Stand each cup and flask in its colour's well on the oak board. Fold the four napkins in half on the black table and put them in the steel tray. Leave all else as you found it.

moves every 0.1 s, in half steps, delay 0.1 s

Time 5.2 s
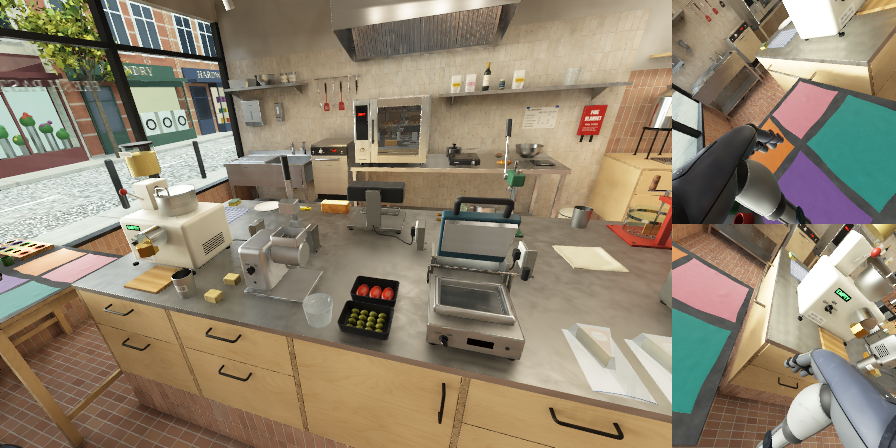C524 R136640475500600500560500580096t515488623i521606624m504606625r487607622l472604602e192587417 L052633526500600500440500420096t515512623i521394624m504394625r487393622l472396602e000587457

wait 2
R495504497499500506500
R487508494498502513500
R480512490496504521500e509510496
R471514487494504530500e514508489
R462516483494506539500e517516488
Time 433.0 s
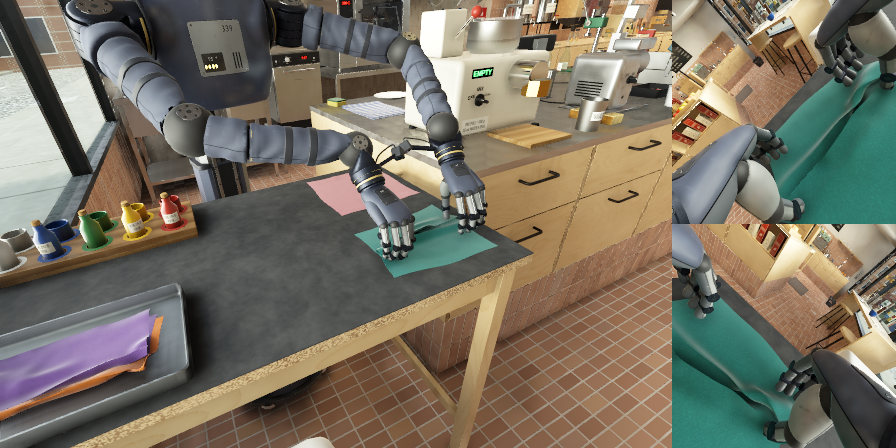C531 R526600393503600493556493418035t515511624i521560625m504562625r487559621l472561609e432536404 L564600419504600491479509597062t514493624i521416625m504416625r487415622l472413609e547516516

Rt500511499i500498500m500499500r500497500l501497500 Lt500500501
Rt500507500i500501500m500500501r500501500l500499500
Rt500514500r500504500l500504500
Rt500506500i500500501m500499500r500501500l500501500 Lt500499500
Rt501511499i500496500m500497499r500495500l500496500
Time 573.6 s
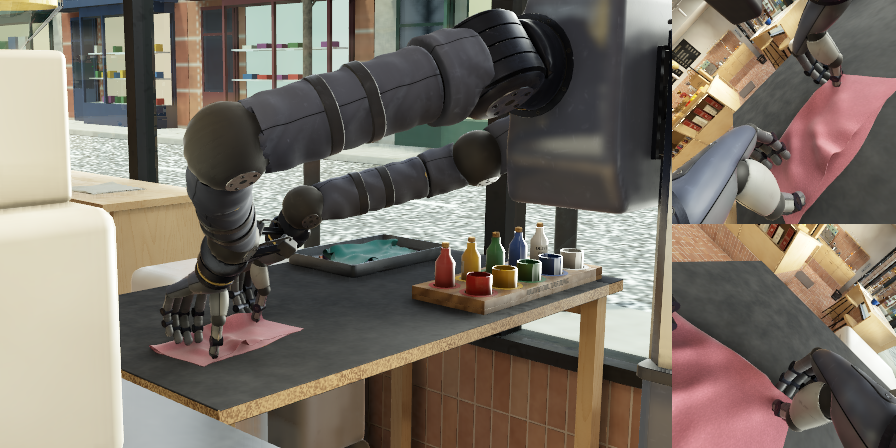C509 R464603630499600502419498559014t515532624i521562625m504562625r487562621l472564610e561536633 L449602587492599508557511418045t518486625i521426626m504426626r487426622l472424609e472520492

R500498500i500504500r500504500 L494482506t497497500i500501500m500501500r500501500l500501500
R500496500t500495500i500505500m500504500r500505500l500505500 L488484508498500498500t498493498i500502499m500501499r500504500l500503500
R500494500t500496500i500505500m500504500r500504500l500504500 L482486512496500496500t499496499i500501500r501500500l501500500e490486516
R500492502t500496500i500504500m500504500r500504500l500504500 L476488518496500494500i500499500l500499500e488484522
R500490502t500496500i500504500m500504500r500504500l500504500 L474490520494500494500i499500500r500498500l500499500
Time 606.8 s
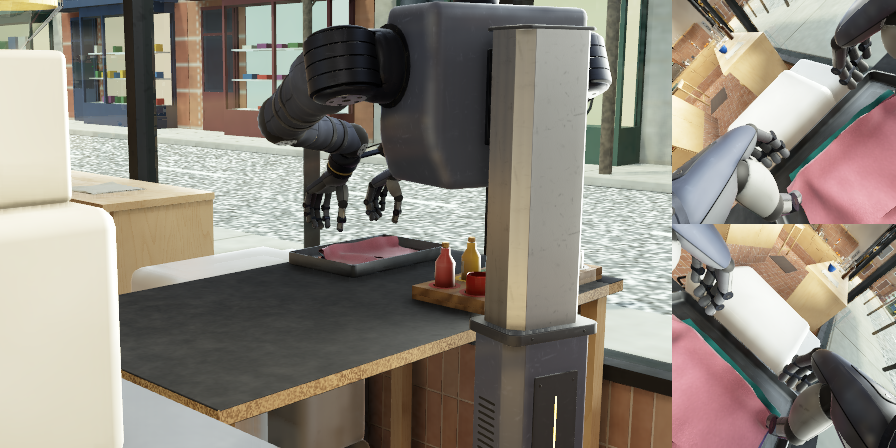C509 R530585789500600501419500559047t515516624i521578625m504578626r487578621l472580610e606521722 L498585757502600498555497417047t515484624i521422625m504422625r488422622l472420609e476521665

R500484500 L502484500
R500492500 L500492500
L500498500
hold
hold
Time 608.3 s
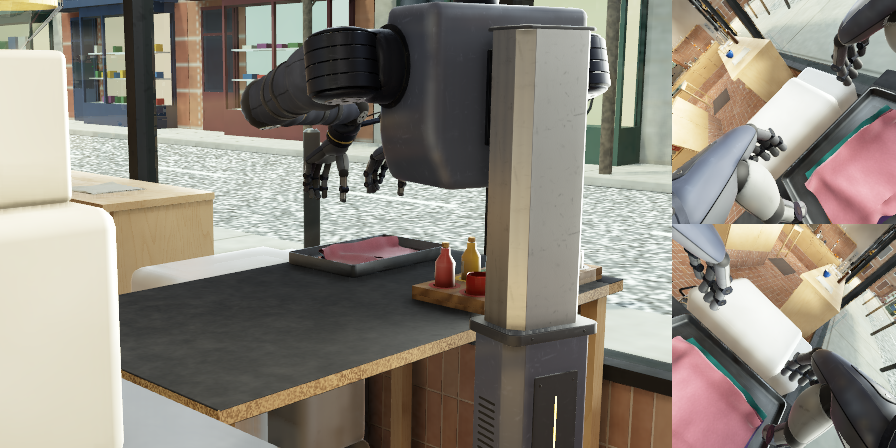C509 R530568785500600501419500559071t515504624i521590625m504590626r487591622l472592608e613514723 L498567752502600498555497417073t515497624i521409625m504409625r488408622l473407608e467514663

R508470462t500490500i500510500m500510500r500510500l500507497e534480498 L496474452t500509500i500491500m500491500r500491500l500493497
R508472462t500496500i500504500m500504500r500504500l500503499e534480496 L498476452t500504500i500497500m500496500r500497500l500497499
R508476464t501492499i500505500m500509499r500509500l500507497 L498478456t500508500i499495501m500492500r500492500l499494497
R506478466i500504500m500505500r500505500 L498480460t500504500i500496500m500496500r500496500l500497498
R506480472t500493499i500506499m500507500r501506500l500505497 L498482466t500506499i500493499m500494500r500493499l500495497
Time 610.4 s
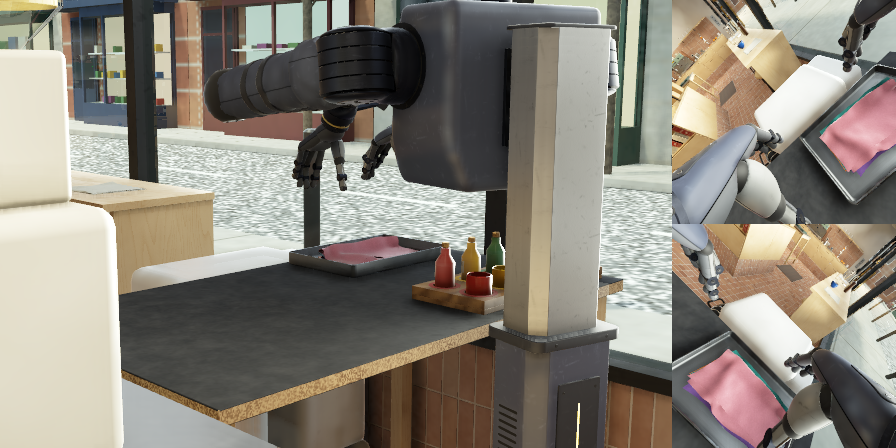C509 R529558756500600500415500553096t515488623i521606624m504607625r487607622l472604603e624509710 L495558717503600497561496421096t515512623i521394624m504394626r487393621l472397603e458510631

L500498496500498500500 B439498540
B438498539
B440498538
B445498535
B452498530
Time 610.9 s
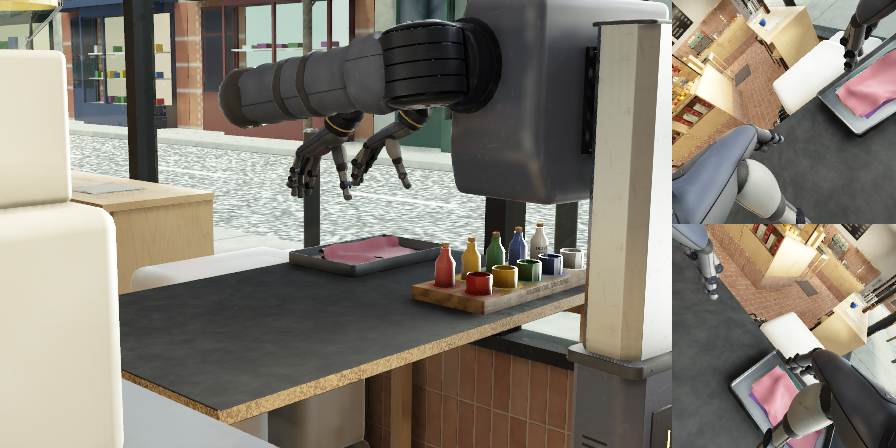C509 R524558720500600501408500540096t515488623i521606624m504607625r487607622l472604603e624509690 L496558676503600498573497431096t515512623i521394624m504394626r487393621l472397603e472510587

L500502504 B461499523
B473499516
R500504508498500500500 L500504508 B486500508
hold
hold
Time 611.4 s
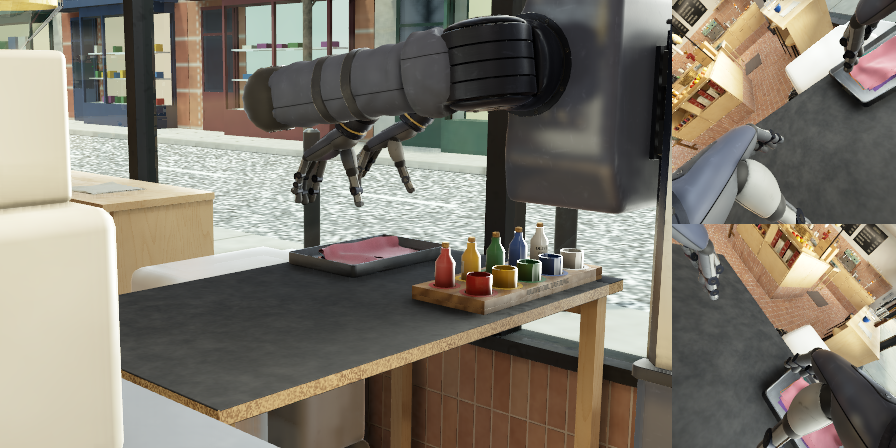C509 R524557704500600501406500534096t515488623i521606624m504607625r487607622l472604603e626509682 L500557658503600499577497436096t515512623i521394624m504394626r487393621l472397603e479510571

hold
hold
hold
hold
hold
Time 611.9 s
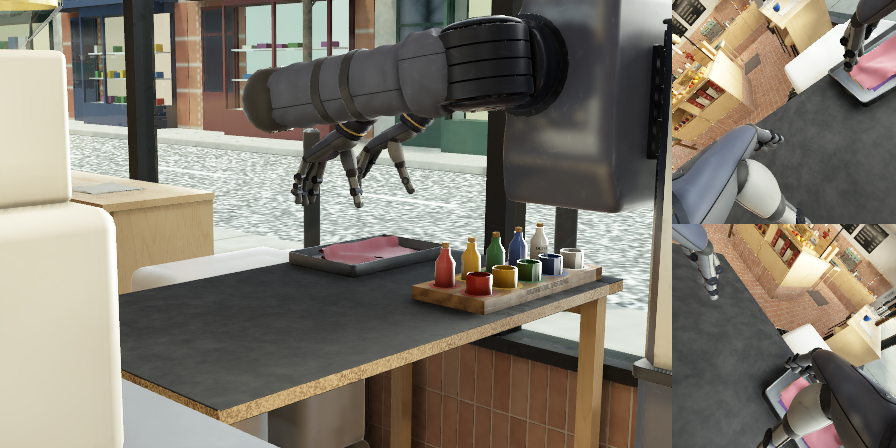C509 R524558704500600500406500534096t515488623i521606624m504607625r487607622l472604603e626509682 L499558659503600498577497436096t515512623i521394624m504394626r487393621l472397603e479510572

hold
hold
hold
hold
hold
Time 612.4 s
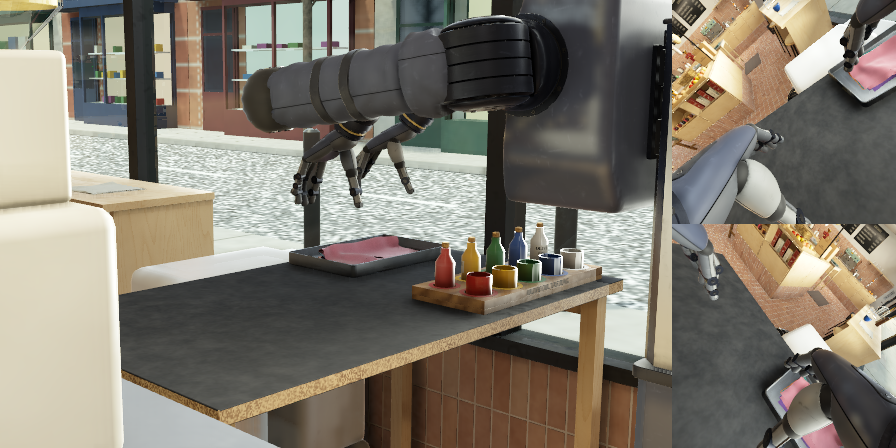C509 R524558704500600500406500534096t515488623i521606624m504607625r487607622l472604603e625509682 L499558659503600498577496436096t515512623i521394624m504394626r487393621l472397603e479510572

hold
hold
hold
hold
hold
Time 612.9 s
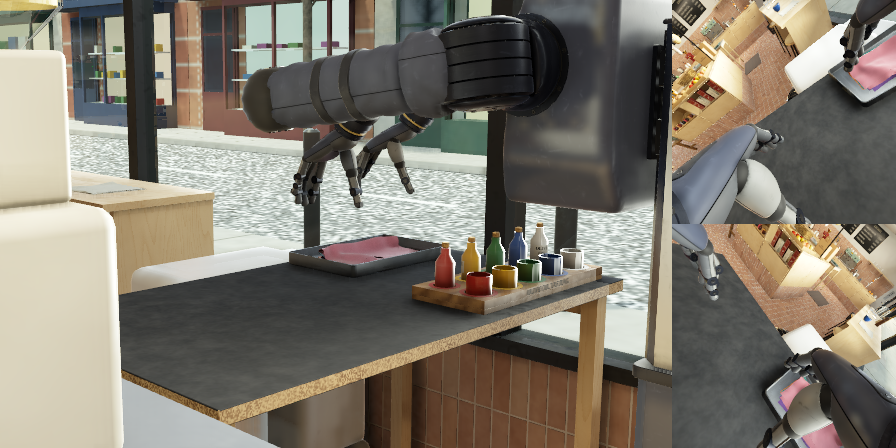C509 R524558704500600500406500534096t515488623i521606624m504607625r487607622l472604603e625509682 L499558659503600498577496436096t515512623i521394624m504394626r487393621l472397603e479510572

hold
hold
hold
hold
hold
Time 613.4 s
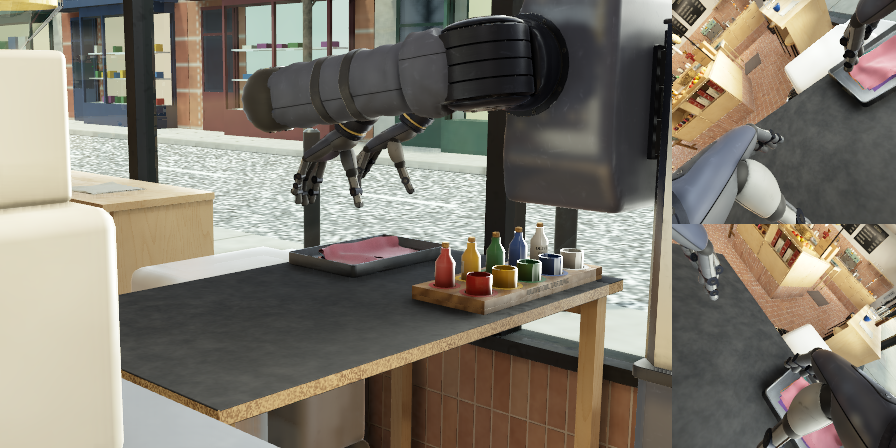C509 R524558704500600500406500534096t515488623i521606624m504607625r487607622l472604603e625509682 L499558659503600498577496436096t515512623i521394624m504394626r487393621l472397603e479510572

done
